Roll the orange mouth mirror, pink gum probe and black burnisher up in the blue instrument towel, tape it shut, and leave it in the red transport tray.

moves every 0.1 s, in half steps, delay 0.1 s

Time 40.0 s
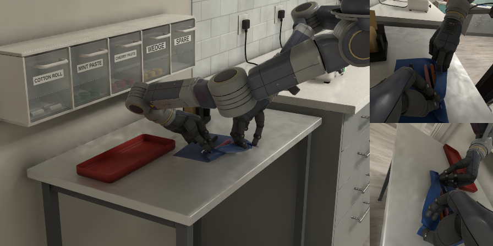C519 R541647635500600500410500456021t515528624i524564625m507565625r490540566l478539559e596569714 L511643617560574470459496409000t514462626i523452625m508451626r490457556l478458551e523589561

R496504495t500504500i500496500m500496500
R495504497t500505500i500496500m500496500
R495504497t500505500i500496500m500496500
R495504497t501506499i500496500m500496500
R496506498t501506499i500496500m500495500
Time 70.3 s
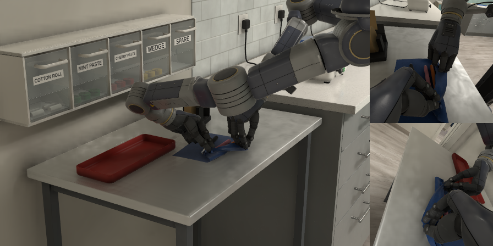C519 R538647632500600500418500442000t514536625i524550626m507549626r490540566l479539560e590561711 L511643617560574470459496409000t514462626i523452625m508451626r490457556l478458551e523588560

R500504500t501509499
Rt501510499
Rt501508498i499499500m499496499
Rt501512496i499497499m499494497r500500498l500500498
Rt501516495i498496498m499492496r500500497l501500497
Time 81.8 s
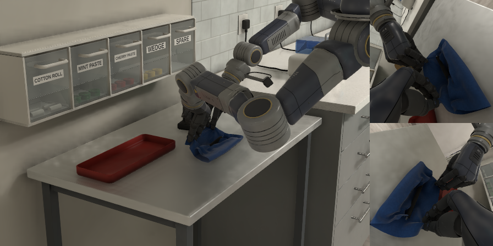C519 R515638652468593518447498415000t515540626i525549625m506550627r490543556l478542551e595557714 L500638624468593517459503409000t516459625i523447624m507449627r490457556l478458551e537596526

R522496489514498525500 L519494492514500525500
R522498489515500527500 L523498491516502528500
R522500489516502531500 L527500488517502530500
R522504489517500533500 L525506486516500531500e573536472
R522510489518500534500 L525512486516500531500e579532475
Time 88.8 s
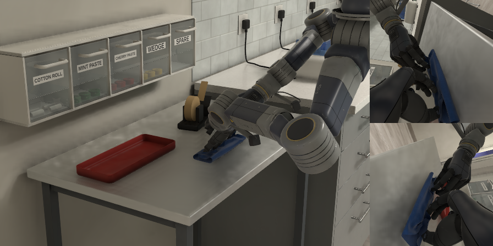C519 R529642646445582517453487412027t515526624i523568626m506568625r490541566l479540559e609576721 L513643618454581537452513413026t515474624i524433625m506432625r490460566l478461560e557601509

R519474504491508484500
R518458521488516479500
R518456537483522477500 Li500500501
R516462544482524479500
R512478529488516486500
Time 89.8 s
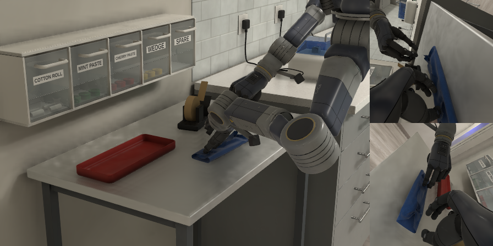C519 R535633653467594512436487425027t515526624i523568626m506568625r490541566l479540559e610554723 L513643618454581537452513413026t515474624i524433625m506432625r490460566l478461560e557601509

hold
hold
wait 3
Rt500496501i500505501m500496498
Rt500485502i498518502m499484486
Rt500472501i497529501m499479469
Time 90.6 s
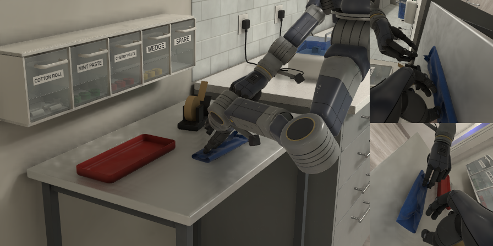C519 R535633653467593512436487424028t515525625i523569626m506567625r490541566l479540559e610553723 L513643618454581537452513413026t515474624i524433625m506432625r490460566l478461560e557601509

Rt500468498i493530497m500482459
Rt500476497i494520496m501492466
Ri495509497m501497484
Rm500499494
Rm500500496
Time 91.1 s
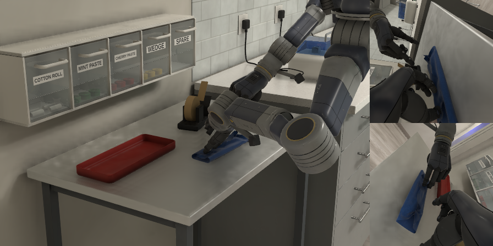C519 R535633653467593512436487424069t515489623i516604625m506543578r490541566l479540559e610553723 L513643618454581537452513413026t515474624i524433625m506432625r490460566l478461560e557601509

R497500503502502499500t500504501i500496501
R473498515514514488500t500512501i500489501
R450496527526526478500t500515501i500488501
R439492530531530474500t500513500i500487500e406414417
R439488530532532473500t500512500i500487500e418434415 Li501499501
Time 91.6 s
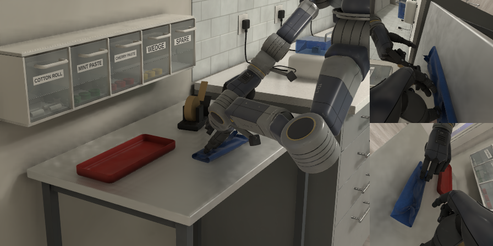C519 R530633657477594524428500431055t515499624i515595625m506543574r490541566l479540559e601545717 L513643618454581537452513413026t515474624i524433625m506432625r490460566l478461560e557601509

R449482533531532474500t500513500i500487500e437478435
R466476534523526475500t500514500i500487500e461506463
R488462544496506485500t500502500i500498500e516508518
R504446554467488499500t500505500i500495500m500500498r500500499l500500499
R517430564455480506500t500502500i500496500m500500501r500499500l500499500
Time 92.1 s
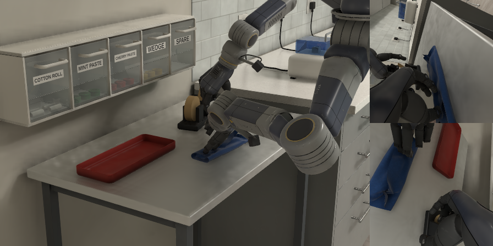C519 R519627667505590544418529450029t515516624i515577625m506543574r490541566l479540559e590538706 L513644617455581537452513413026t515474624i524432626m506432625r490460566l478461560e557601509

R529424562451478507500m500500501 Li499500499
R529426562451476507500t500501500i500499500m500500501l500500501 Li499500499
R525434563454476508500t500505499i500495499m500500499r500500499l500500499
R514454572458476512500t500502500i500499500m500501500r500500501l500501500e552588524
R500478584461476520500t500504500i500496500r500501500e526588509
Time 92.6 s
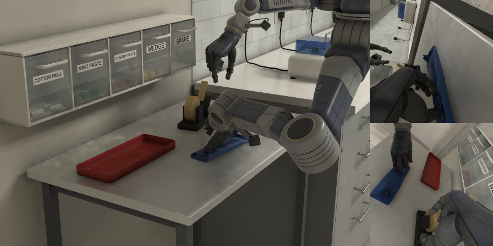C519 R524608682494600502430497428024t515519624i515573625m506543574r490540566l479539559e617553726 L513644618454581537452513413026t515474624i523432625m506432625r490460566l478461560e557601509

R484506592468476527500t500499500i500502500m500500501r500500501l500500501e500590494
R471528595475478532500e469580482
R461540580482484525500e443552473
R457542560489490518500
R469528531495494510500
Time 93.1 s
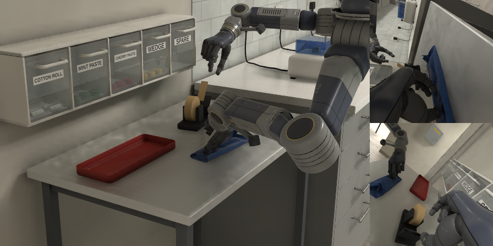C519 R518610705474592470451461422023t515520624i515573625m506543575r490540566l478539560e615574724 L513644618454581537452513413026t515474624i523432625m506432625r490460566l478461560e557601509

R489510509
hold
hold
R503500500
hold
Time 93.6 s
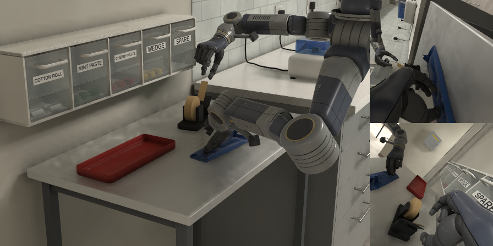C519 R514613709471590467455457422023t515520624i515573625m506543575r490540566l478539560e608576720 L513643618454581537452513413026t515474624i523432625m506432625r490460566l478461560e557601509

hold
R502500499
hold
hold
R497516490t500502500i499499500
R490534482501500502500t500505500i499497500
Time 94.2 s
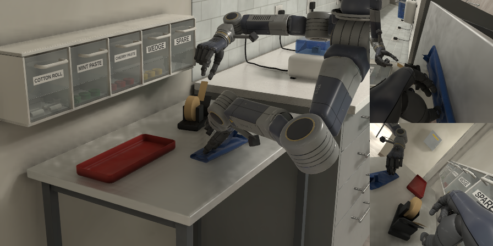C519 R513614709472590468455458422023t515520624i515573625m506543575r490540566l478539560e607576720 L513644618454581537452513413026t515474624i523432625m506432625r490460566l478461560e557601509

R490530485
R495518491t500504500i500497500
R500506494t500503500i500496500
R502500496t500503500
Rt500503500i500496500
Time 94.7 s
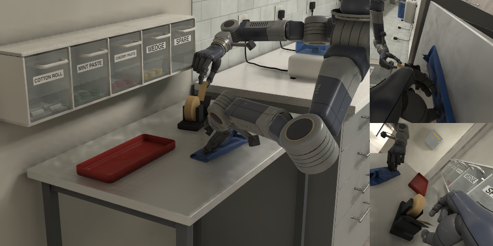C519 R511620707471590468455458421016t515525624i515570625m506543574r490540566l478539560e606579718 L513644618454581537452513413026t515474624i523432625m506432625r490460566l478461560e557601509

R502498496t500503500i500496500
Rt500503500
R500498497t500503500i500496500
Rt500503500i500496500
R502498496t500503500i500496500
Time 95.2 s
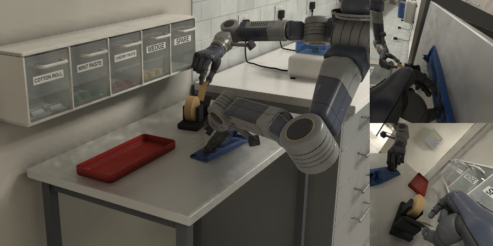C519 R511620706471590468455458421009t515530624i515565625m506543574r490540566l478539560e606579718 L513644618454581537452513413026t515474624i523432625m506432625r490460566l478461560e557601509

R503498497t500503500i501496500
Rt500503500i501496500
Rt500503500i501496500
Rt500504500i500496500
Ri500496500
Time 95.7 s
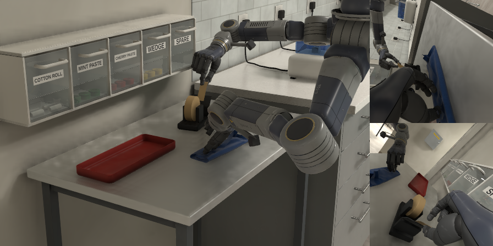C519 R511620706471590468455458421002t515534624i516559625m506543575r490540566l478539560e606580718 L513644618454581537452513413026t515474624i523432625m506432625r490460566l478461560e557601509

Rt499504500i500496500
Rt499504500i500496500
Rt500504500i501496500
R504498499t500504500i501495499
R504496499t500505500i501495499
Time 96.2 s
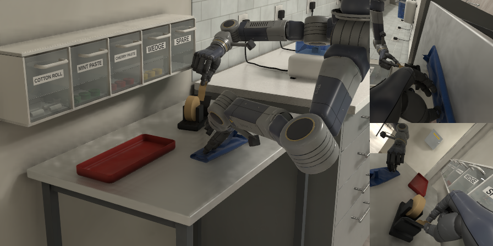C519 R511620706471590468455458421000t515539624i516554626m506543575r490540566l478539560e606580718 L513644618454581537452513413026t515474624i523432625m506432625r490460566l478461560e557601509

Rt500506500i501495499
Rt500507499
Rt500506499i500496499
Rt501509497i501491497m500500499r500500499l500500499
R501494492506500495500t501513495i502487495m500500497r500500497l501500497
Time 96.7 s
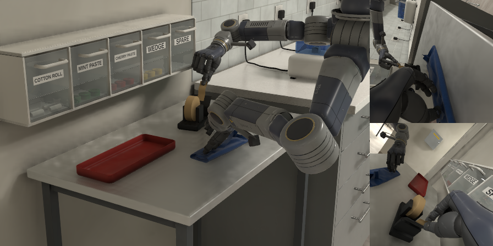C519 R511619706471590468455458421000t515541626i517554626m506543575r490540566l478539560e606579718 L513644618454581537452513413026t515474624i523432625m506432625r490460566l478461560e557601509

R498486479517500489500t501515494i502484494
R498478470524500488500m500500497r500500497l501501497e498458510
R501472467525500486500m500500497r500500497l501500497
R508464469521502488500t502515495m500500497r500500497l500500498
R514458470518502490500m500500497r500500497l500500498
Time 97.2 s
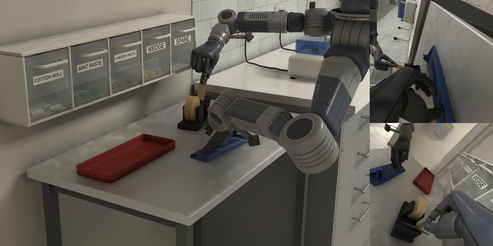C519 R510616701480596483452475416000t514541625i516553626m506543570r490540562l479540556e606572720 L513644618454581537452513413026t515474624i523432625m506432625r490460566l478461560e557601509

R518454466525498489500m500500497r500500497l500500498
R519448458538494489500m500500497l500501498
R521448453549492490500m500500497r500501498l500501498e487406490
R521448451552490490500m500500497e478394477
R521452451553490489500r499501498l500501499
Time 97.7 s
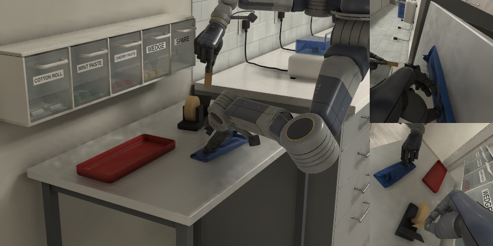C519 R515603692490599513453506412000t514541625i516553626m506544566r491540558l479540553e606553721 L513644618454581537452513413026t515474624i523432625m506432625r490460566l478461560e557601509

R517460449552492487500m500501498r499501499l500501499
R510472450543500492500
R504486449528512500500m500501499r500502499
R497504450512526508500e475490477
R490522448497538515500e481506487
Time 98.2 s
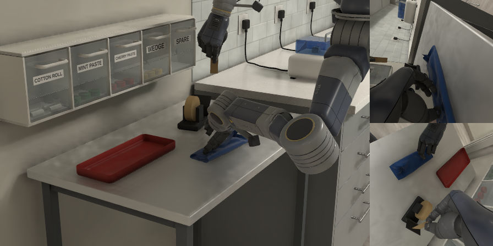C519 R518594680497585552456545423000t514541625i516553626m506545563r490541557l478541551e597533710 L513644618454581537452513413026t515474624i523432625m506432625r490460566l478461560e557601509

R484534448490546519500e480508486
R480542446488548520500
R478546446488548523500
R478548446488550523500
R479546444488550523500e461506460
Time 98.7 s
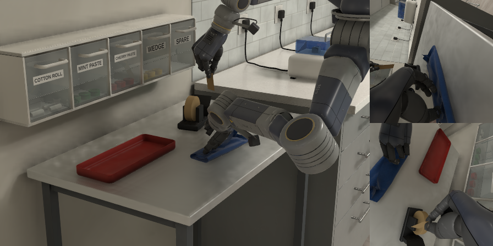C519 R513604665503588547422531446000t514541625i516553626m506545563r490543556l478542551e591534705 L513644618454581537452513413026t515474624i523432625m506432625r490460566l478461560e557601509

R479544444488548523500e458506454
R487540448488548520500
R500536450488548520500
R510526460489548525500
R517514470490548529500
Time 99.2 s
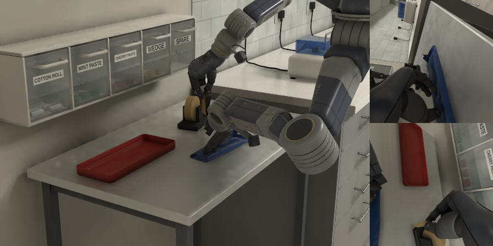C519 R509616650503593535401509485000t514541625i516553626m506545563r490543556l478542551e580537693 L513644618454581537452513413026t515474624i523432625m506432625r490460566l478461560e557601509

R522508479492546531500e481504469
R527504482492544531500e481506469
R531502481490544529500e480512467
R534500482490546529500e478518461
R536500480492546531500e477522457
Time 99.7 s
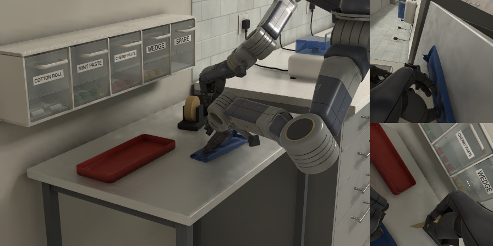C519 R514619643491595528406482528000t514541625i516553626m506545563r490543556l478542551e575539685 L513644618454581537452513413026t515474624i523432625m506432625r490460566l478461560e557601509

R537500482493544529500e477526454
R537500482492544528500e479520450
R535502483490546529500e480522449
R530514485494538524500e482530455
R521530490496524514500e487536469
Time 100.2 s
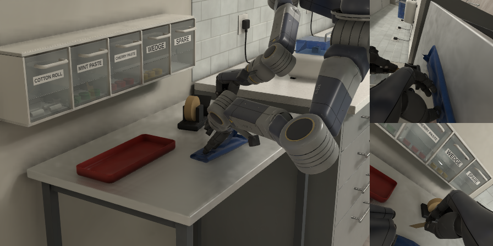C519 R522619637476593528434463565000t514541625i516553626m506545563r490543556l478542551e569545672 L513644618454581537452513413026t515474624i523432625m506432625r490460566l478461560e557601509

R515532496498512507500e492530481
R507516499
hold
hold
hold
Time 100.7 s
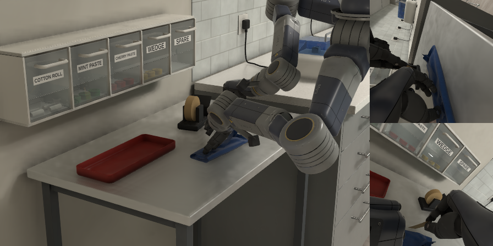C519 R525625636472591529445460573000t514541625i516553626m506545563r490543556l478542551e567551667 L513644618454581537452513413026t515474624i523432625m506432625r490460566l478461560e557601509

hold
hold
hold
hold
hold
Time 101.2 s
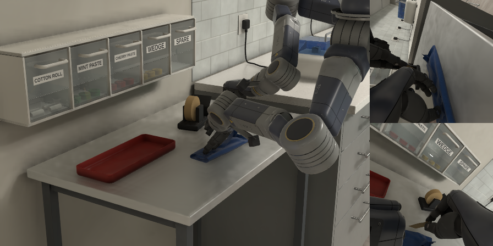C519 R525624636472592529445460573000t514541625i516553626m506545563r490543556l478542551e567551667 L513644618454581537452513413026t515474624i523432625m506432625r490460566l478461560e557601509

hold
hold
hold
hold
hold
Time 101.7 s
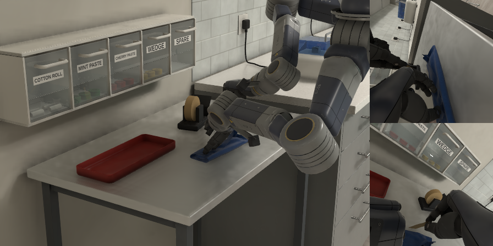C519 R525624636472592529445460573000t513541625i516553626m506545563r490543556l478542551e567551667 L513644618454581537452513413026t515474624i523432625m506432625r490460566l478461560e557601509

hold
hold
hold
hold
hold
hold
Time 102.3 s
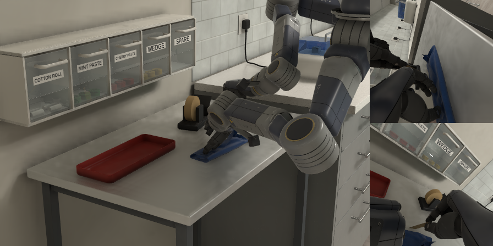C519 R525624636473592529444460573000t513541625i516552626m506545563r490543556l478542551e567551667 L513644618454581537452513413026t515474624i523432625m506432625r490460566l478461560e557601509

hold
hold
hold
hold
hold
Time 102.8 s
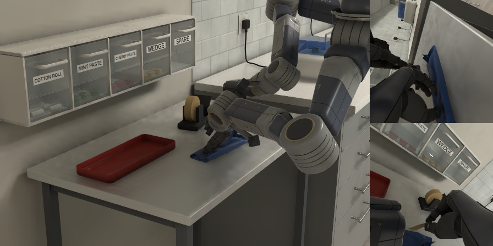C519 R525624636473592529444460573000t513541625i516552626m506545563r490543556l478542551e567551667 L513644618454581537452513413026t515474624i523432625m506432625r490460566l478461560e557601509

hold
hold
hold
hold
hold
